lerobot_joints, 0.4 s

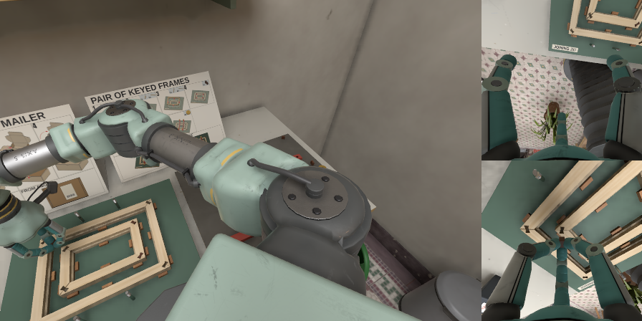R joints 83 20 -92 74 -129 103 44, 583 -111 89, 1 -4 -100, -94 35 -2, 2, tips 0 -10 146, 9 5 147, -6 4 146. L joints 108 27 -94 108 -108 109 -45, 444 86 279, 0 0 -100, 0 -100 0, 142, tips 0 82 147, 71 -41 147, -71 -41 147. Torso joints 441. Base. Head -65 44. Camera 62 -75 620, 29 -65 -70, -91 -42 0
{"right_j1.pos": 83.1, "right_j2.pos": 19.5, "right_j3.pos": -92.4, "right_j4.pos": 74.1, "right_j5.pos": -128.9, "right_j6.pos": 102.6, "right_j7.pos": 43.8, "right_grip.pos": 2, "right_thumb_x.pos": 0.0, "right_thumb_y.pos": -9.9, "right_thumb_z.pos": 146.2, "right_index_x.pos": 8.8, "right_index_y.pos": 5.3, "right_index_z.pos": 146.6, "right_middle_x.pos": -6.1, "right_middle_y.pos": 4.0, "right_middle_z.pos": 146.1, "left_j1.pos": 108.4, "left_j2.pos": 27.0, "left_j3.pos": -93.6, "left_j4.pos": 107.8, "left_j5.pos": -108.1, "left_j6.pos": 108.9, "left_j7.pos": -44.7, "left_grip.pos": 100, "left_thumb_x.pos": 0.0, "left_thumb_y.pos": 82.0, "left_thumb_z.pos": 146.6, "left_index_x.pos": 71.1, "left_index_y.pos": -41.0, "left_index_z.pos": 146.5, "left_middle_x.pos": -71.1, "left_middle_y.pos": -41.0, "left_middle_z.pos": 146.5, "t1.pos": 440.6, "forward.pos": 0.0, "left.pos": 0.0, "turn_left.pos": 0.0, "pan.pos": -65.4, "tilt.pos": 44.2}

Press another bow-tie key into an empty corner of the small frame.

{"right_j1.pos": 83.0, "right_j2.pos": 19.8, "right_j3.pos": -92.4, "right_j4.pos": 74.4, "right_j5.pos": -129.0, "right_j6.pos": 102.6, "right_j7.pos": 44.0, "right_grip.pos": 0, "right_thumb_x.pos": 0.0, "right_thumb_y.pos": -3.5, "right_thumb_z.pos": 143.2, "right_index_x.pos": -0.1, "right_index_y.pos": -2.7, "right_index_z.pos": 140.7, "right_middle_x.pos": -2.0, "right_middle_y.pos": 1.9, "right_middle_z.pos": 143.9, "left_j1.pos": 108.4, "left_j2.pos": 27.0, "left_j3.pos": -93.6, "left_j4.pos": 107.8, "left_j5.pos": -108.1, "left_j6.pos": 108.9, "left_j7.pos": -44.7, "left_grip.pos": 100, "left_thumb_x.pos": 0.0, "left_thumb_y.pos": 82.0, "left_thumb_z.pos": 146.6, "left_index_x.pos": 71.1, "left_index_y.pos": -41.0, "left_index_z.pos": 146.5, "left_middle_x.pos": -71.1, "left_middle_y.pos": -41.0, "left_middle_z.pos": 146.5, "t1.pos": 440.6, "forward.pos": 0.0, "left.pos": 0.0, "turn_left.pos": 0.0, "pan.pos": -65.4, "tilt.pos": 44.2}
